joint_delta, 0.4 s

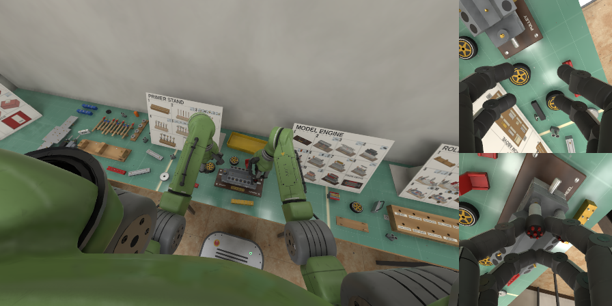R joints -19 -20 75 44 151 125 -53, 440 -10 140, -11 22 -97, -86 -50 -2, 13, tips 18 -14 146, 18 15 146, -18 5 142, -18 -5 142. L joints -1 -45 87 66 54 -140 25, 403 189 191, 0 0 -100, -86 51 0, 43, tips 18 29 146, 18 -29 146, -18 -29 147, -18 29 146. Torso joints 812. Base. Camera 98 18 843, 50 13 -85, 26 -97 0

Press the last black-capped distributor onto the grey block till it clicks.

R502502497499503499501487t500521490i500469484m500480488r500520488 L500501499500499501499501t500500500i500500500m500500500r500500500 B500500500
